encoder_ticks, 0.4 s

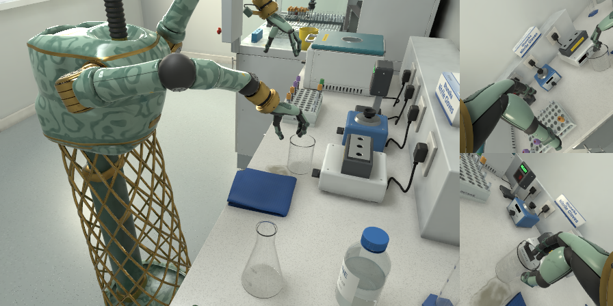R joints 108 -3 60 77 -114 -39 74, 489 98 119, 15 8 -98, 87 47 17, 36, tips 13 15 104, 18 63 105, 3 63 105. L joints 152 -2 -58 99 66 -58 -82, 390 366 259, 0 0 -100, -100 0 0, 81, tips 13 10 103, 18 -89 104, 3 -89 105. Torso joints 766. Camera 612 -717 582, -29 79 -55, 94 34 0
3278,2012,2734,2923,753,1608,2891,36,13,15,104,18,63,105,3,63,105,3780,2022,1388,3169,2798,1384,1114,81,13,10,103,18,-89,104,3,-89,105,766

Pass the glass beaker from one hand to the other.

3211,1993,2716,2879,692,1632,2911,21,13,23,104,18,54,105,3,56,105,3781,2021,1388,3168,2797,1383,1115,81,13,10,103,18,-89,104,3,-89,105,766
